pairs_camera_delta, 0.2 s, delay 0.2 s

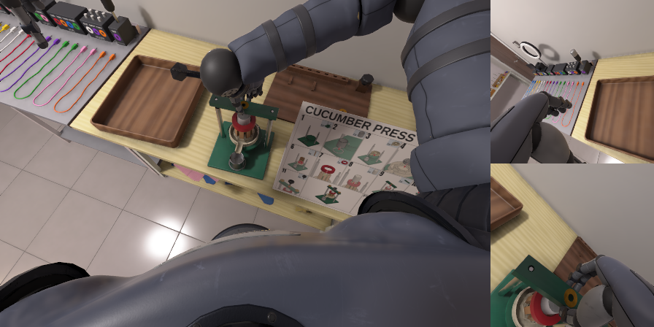R -5 -162 557, 10 43 90, 27 -88 39, 27, tips 15 26 124, 24 67 125, 6 67 125, -10 43 55, -22 42 51. L -368 -252 357, 0 40 92, 46 82 -36, 96, tips 15 12 123, 21 -106 124, 4 -106 125, -13 -107 122, -28 -104 102. Base. Head -12 66. Camera 654, 0 -41 -91

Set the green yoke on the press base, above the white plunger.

R: position x=+0 y=+6 z=+15 grip=-14 thumb thumb_x=+0 thumb_y=+5 thumb_z=-1 index index_x=+0 index_y=-3 index_z=-1 middle middle_x=+0 middle_y=-2 middle_z=-1 ring ring_x=+0 ring_y=+0 ring_z=+0 little little_x=+0 little_y=+0 little_z=+0 | L: position x=+0 y=+0 z=+0
